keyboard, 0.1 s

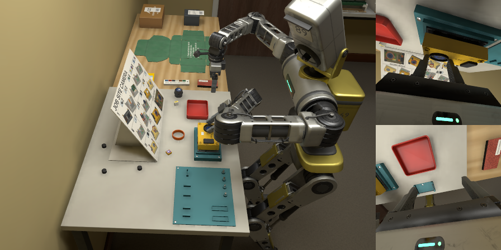R 146 818 1214, -1 100 0, 2 0 100, 110. L 123 861 960, -70 71 1, -1 0 -100, 45. Base. Camera 942, 3 67 74, 100 -4 0

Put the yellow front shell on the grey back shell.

L> f5 x10
